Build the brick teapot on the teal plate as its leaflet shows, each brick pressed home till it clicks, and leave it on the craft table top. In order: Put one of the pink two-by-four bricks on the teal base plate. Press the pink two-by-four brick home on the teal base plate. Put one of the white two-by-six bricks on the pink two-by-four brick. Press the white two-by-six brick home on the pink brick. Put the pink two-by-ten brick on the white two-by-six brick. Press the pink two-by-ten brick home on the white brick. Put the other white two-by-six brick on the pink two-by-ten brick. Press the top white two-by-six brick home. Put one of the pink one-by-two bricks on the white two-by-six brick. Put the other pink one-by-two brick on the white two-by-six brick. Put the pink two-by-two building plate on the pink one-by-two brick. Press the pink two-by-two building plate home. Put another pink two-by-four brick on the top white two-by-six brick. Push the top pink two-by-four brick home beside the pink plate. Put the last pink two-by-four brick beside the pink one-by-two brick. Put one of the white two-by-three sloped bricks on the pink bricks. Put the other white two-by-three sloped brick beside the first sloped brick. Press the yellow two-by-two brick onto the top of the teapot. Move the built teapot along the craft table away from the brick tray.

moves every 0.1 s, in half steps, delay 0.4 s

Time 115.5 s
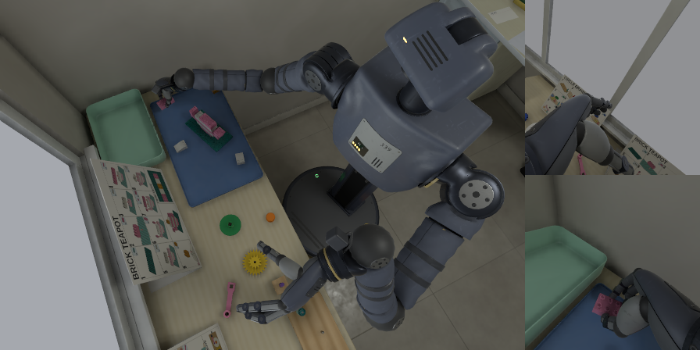C569 R402769434474594478434500576016t515526624i515567625m507545563r490542556l478542551e511732429 L494655258417548528530496595096t515512623i521394624m504394625r487393622l472396602e570702242

R524488491500462500500
R526488490500464500500
R524486491498464501500
R524486489497464499500
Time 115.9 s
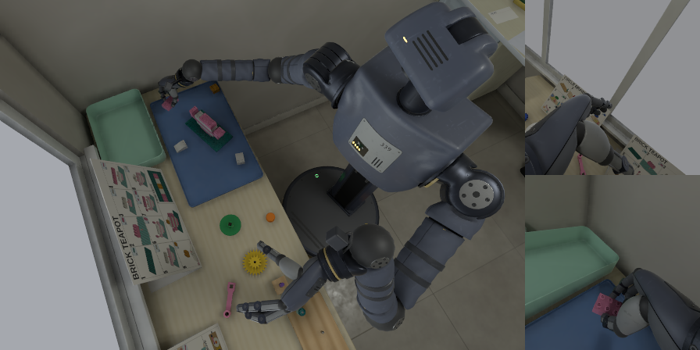C569 R408766431481594472416500554016t515526624i515567625m507545562r490543556l478542551e517729438 L495655258417548528530496595096t515512623i521394624m504394625r487393622l472396602e570702242

R525488488500464500500
R525488488500464500500
R525488488500464500500
R524486489500462500500
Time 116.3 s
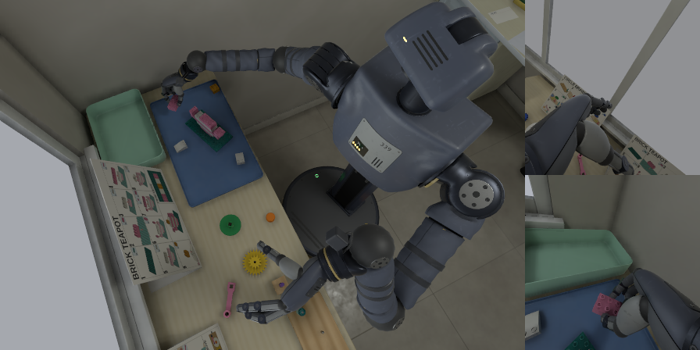C569 R414763429490594467404500529016t515526624i515567625m507545562r490543556l478542551e522724445 L495655258417548528530496595096t515512623i521394624m504394625r487393622l472396602e570702242

R524488489500462500500
R525488488499464498500
R525488488499464498500
R525488488500464500500
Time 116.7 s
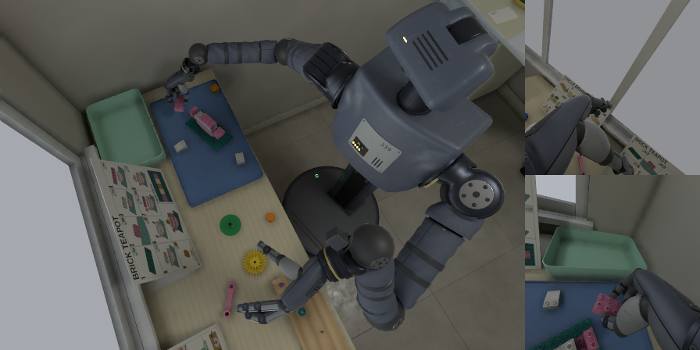C569 R420761426499594466400499501016t515526624i515567625m507545562r490543556l478542551e524720450 L495655258417548528530496595096t515512623i521394624m504394625r487393622l472396602e570702242

R525488488500464500500
R525490486500462500500
R525494486500462500500
R527498486499464498500
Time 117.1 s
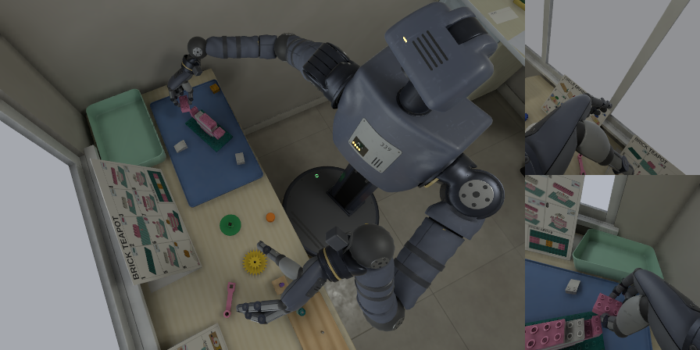C569 R426758424509594467404500473016t515526624i515567625m507545562r490543556l478542551e523716452 L494655258417548528530496595096t515512623i521394624m504394625r487393622l472396602e570702242

R524504489499466498500
R518512491498466501500
R512518493498474501500
R505520496500484500500
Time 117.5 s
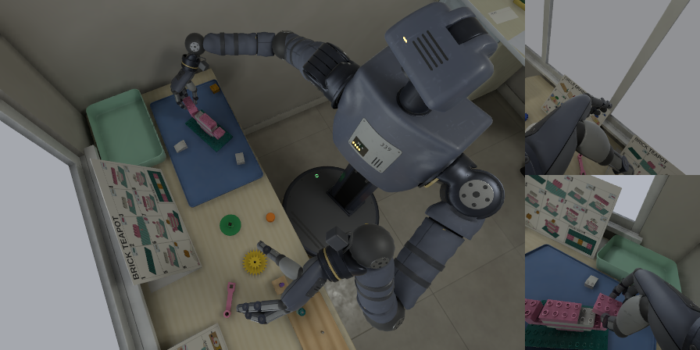C569 R432756421518594471415500447016t515526624i515567625m507545562r490543556l478542551e521715453 L494655258417548528530496595096t515512623i521394624m504394625r487393622l472396602e570702242

R502516499
R500506500500498500500
hold
R500500500
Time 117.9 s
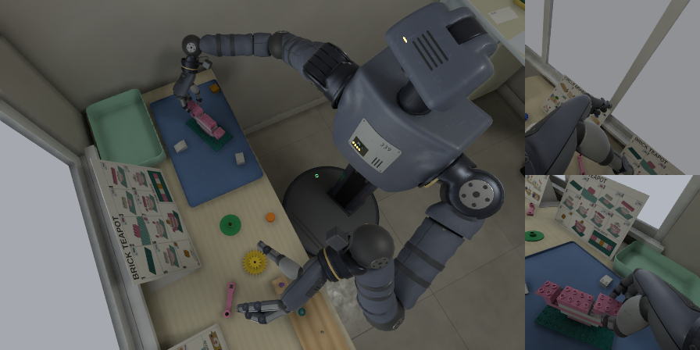C569 R435759420523594475429499430016t515526624i515567625m507545562r490543556l478542551e518714452 L494655258417548528530496595096t515512623i521394624m504394625r487393622l472396602e570702242

hold
R504502499
R509506495502500499500
R508508493
R503508497
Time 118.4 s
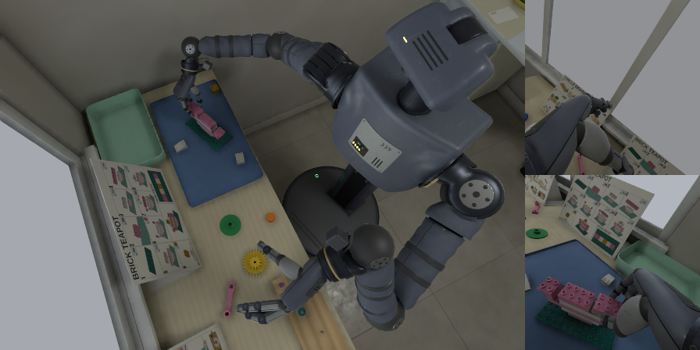C569 R435761420524594476430499428016t515526624i515567625m507545562r490543556l478542551e517714451 L495655258417548528530496595096t515512623i521394624m504394625r487393622l472396602e570702242

R500506500
hold
hold
hold
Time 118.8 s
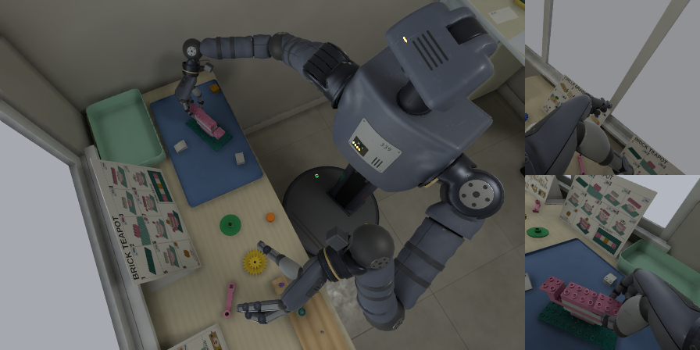C569 R437762419524594477430500428016t515526624i515567625m507545562r490543556l478542551e518715451 L495655258417548528530496595096t515512623i521394624m504394625r487393622l472396602e570702242

R499502498
R502502499
hold
R503502501
hold
R500502500
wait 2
R500508500t501523493i503478492m500500501r500501500
R500514500t502525492i504476491
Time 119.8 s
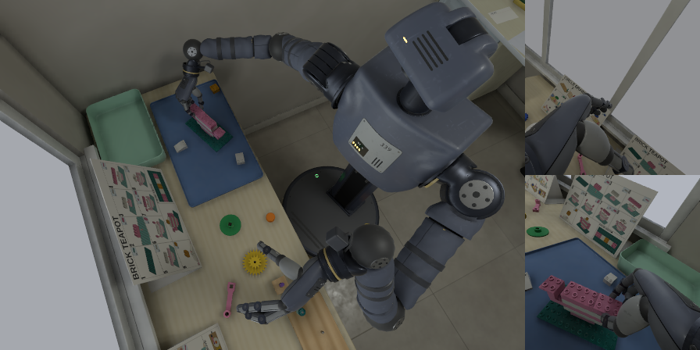C569 R437763419524594477430500428016t516526624i515567625m507545562r490543556l478542551e518715451 L495655258417548528530496595096t515512623i521394624m504394625r487393622l472396602e570702242

R500518500
R500520500500500500500
R500522500m500500499
R500522500
R502520499
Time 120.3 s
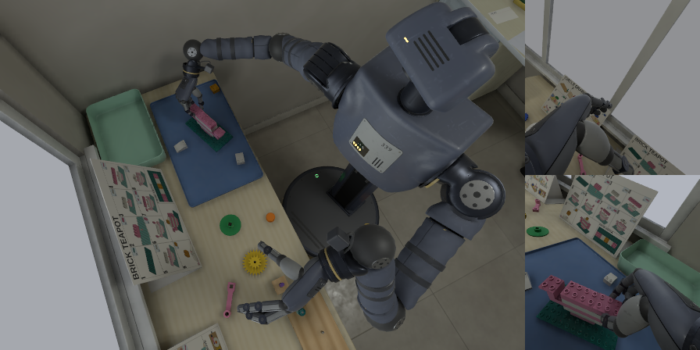C569 R437763419524594476430500428015t516526624i516566625m507545563r490543556l478542551e518715451 L495655258417548528530496595096t515512623i521394624m504394625r487393622l472396602e570702242

hold
hold
R503512501
R503506501t500520494i501482494
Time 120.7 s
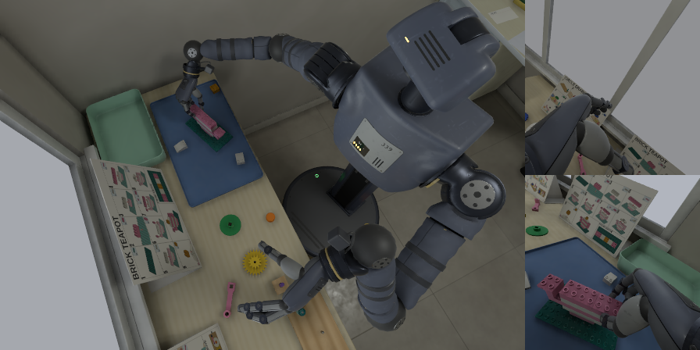C569 R436764419524594476430499428015t517525624i517566625m507545562r490543556l478542551e518716451 L495655258417548528530496595096t515512623i521394624m504394625r487393622l472396602e570702242

R502502499t500507499i500493499
R502498499t500499500i501500500
R500498500t501498500i501502500
R500496500t501497500i501502500
R500482500t501496500i501503500e501488508
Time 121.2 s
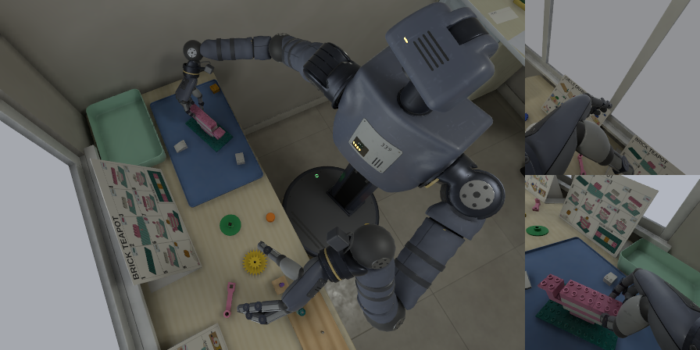C569 R437764419524594477431500428016t516525624i515566625m507545562r490543556l478542551e518716451 L495655258417548528530496595096t515512623i521394624m504394625r487393622l472396602e570702242

R505466496500502500500t500496500i500505500m500499505r500498504l500498504
R528456477500512500500t499497500i499504500m500499506l500499503
R552458457500524500500t498499500i498503500m500500506r500498507l501498505
R572478443500528500500m500500506r500500504l501500503
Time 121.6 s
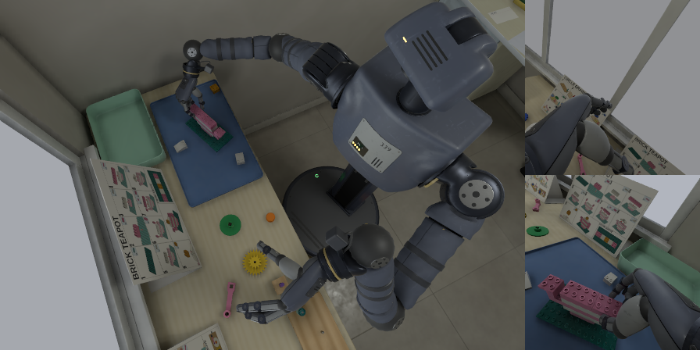C569 R437763419524594476430500428020t517522624i516569625m507545562r490543556l478542551e518716451 L494655258417548528530496595096t515512623i521394624m504394625r487393622l472396602e570702242

R582496433500530500500m500499505r500500504l500500503
R583506430500530500500i500501500m500499504l500500502
R583512430497530499500r500500502
R583520430497530499500r500500502l501500501
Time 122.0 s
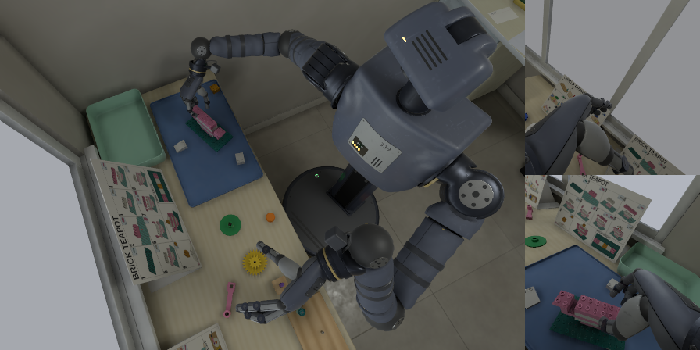C569 R444755412521594474422500437025t516519624i515574625m507545569r490541562l478540555e527715454 L494655258417548528530496595096t515512623i521394624m504394625r487393622l472396602e570702242

R580528434500530500500l501500501
R568540442500528500500r500499501
R553550454497524499500l500499501
R530548472497518499500
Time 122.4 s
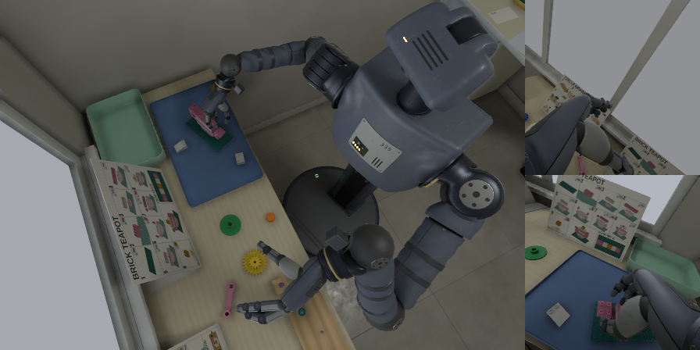C569 R463757397515594470410500457025t515519624i515575625m507543574r490541565l478540558e548720452 L494655258417548528530496595096t515512623i521394624m504394625r487393622l472396602e570702242

R513538489500512500500e527510475
R504522499e509500496
Re501498502
hold
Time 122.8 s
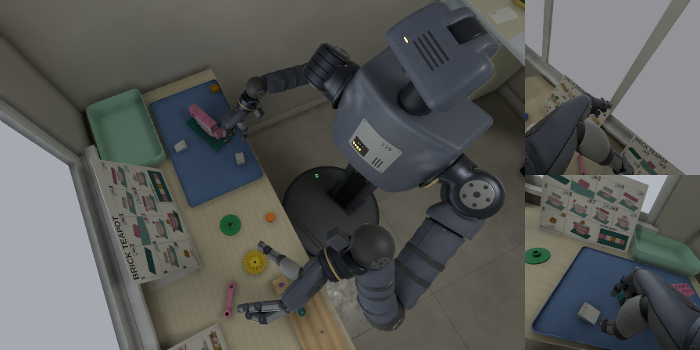C569 R476766386508594466403500476025t515519624i515575625m507544574r490540566l479539559e568727441 L495655258417548528530496595096t515512623i521394624m504394625r487393622l472396602e570702242

hold
R500508489
R500518478e493504498
R502534471500502500500e490504502
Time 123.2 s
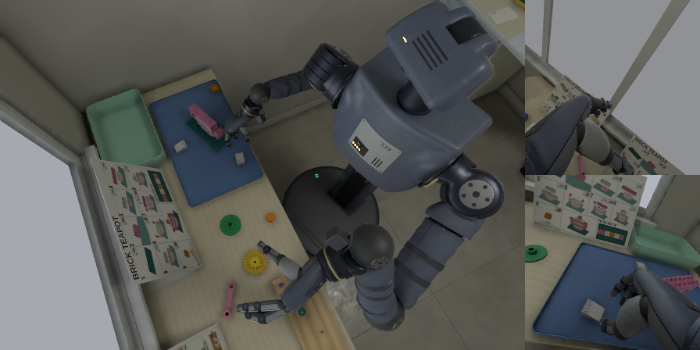C569 R477769385507594466402500480025t515519624i515575625m507544574r490540566l478539559e571728438 L494655258417548528530496595096t515512623i521394624m504394625r487393622l472396602e570702242

R502546471e494510489
R501550480e495508493
R501548491e490498508
R501534497e493496509
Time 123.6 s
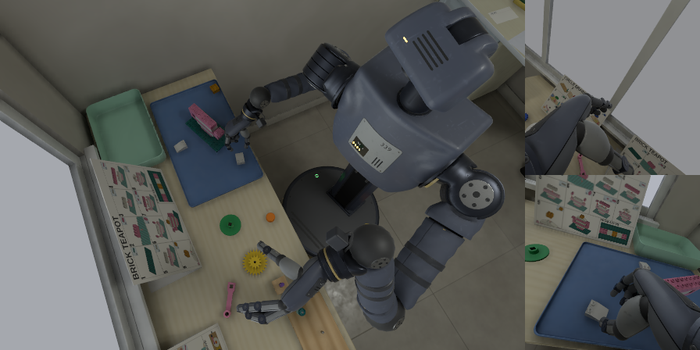C569 R477772382507594467402500480025t515519624i515575625m507544574r490540566l478539559e570729437 L495655258417548528530496595096t515512623i521394624m504394625r487393622l472396602e570702242

R500520500t500504500i500496500e498500501
R501510502t500512500i500489500e499502498
R500504500i500489500
Rt500501500i500499500
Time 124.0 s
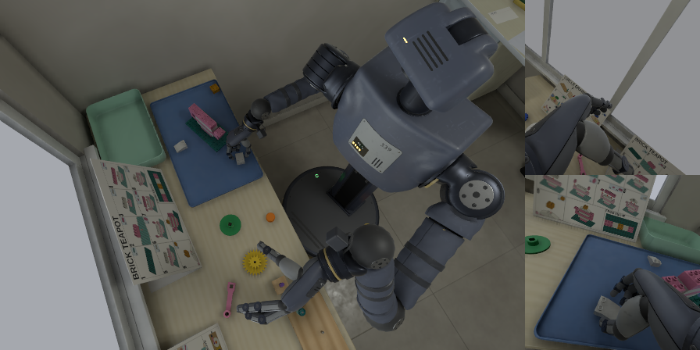C569 R477783378507594466402500480025t515519624i515575625m507544574r490540566l478539559e569730437 L495655258417548528530496595096t515512623i521394624m504394625r487393622l472396602e570702242

Rt500505498i501495498m500500499r500500499l501500499
Rt501511496i502488496m500500497r500500497l501500497
Rt501514496i502486496
Rm500500497r500500497l501500497
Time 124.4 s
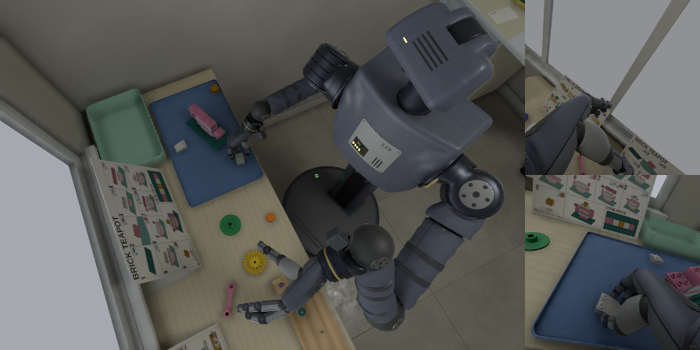C569 R477785378506594466402500480016t515525625i515569626m507544574r490540566l478539559e568730437 L495655258417548528530496595096t515512623i521394624m504394625r487393622l472396602e570702242

Rt502515497i502486497m500500497r500500497
R500496500m500500497l501501498
R500484500m500500497r500500497l500500498
R499466503
R494438507500490500500t501514496i502485496m500500497r500501497l500500498
